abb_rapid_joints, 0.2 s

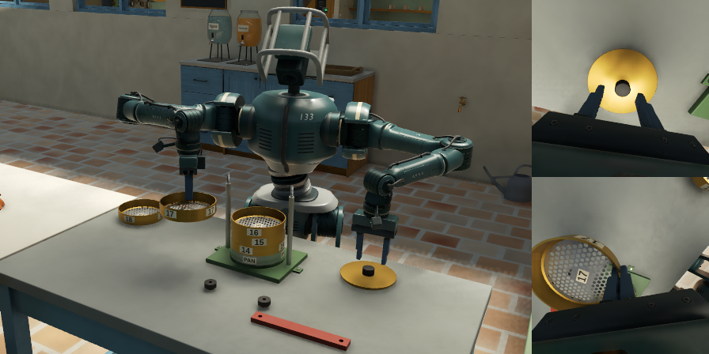R joints 106 51 -96 112 101 -92 130, 424 -207 177, 4 1 -100, -94 -34 -4, 2. L joints 89 65 -96 109 87 -84 35, 426 305 63, 0 0 -100, -16 -99 0, 55. Torso joints 383. Base. Camera 1784 342 727, -92 -22 -32, -24 97 3
T_ROB_R: MoveAbsJ [106.4,51.4,-95.5,112.0,100.6,-91.5,130.2], vmax, fine, tool0;
T_ROB_R: g_MoveTo 2.4;
T_ROB_L: MoveAbsJ [88.9,64.9,-95.6,109.5,87.5,-83.9,35.3], vmax, fine, tool0;
T_ROB_L: g_MoveTo 55.3;
Set_torso [383.2];
Set_base [0.0,0.0,0.0];

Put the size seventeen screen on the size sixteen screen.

T_ROB_R: MoveAbsJ [107.5,42.1,-94.4,108.1,102.1,-90.6,134.5], vmax, fine, tool0;
T_ROB_R: g_MoveTo 0.0;
T_ROB_L: MoveAbsJ [88.7,64.9,-95.7,109.4,87.3,-83.6,35.2], vmax, fine, tool0;
Set_torso [384.6];
Set_base [-0.2,0.0,0.0];
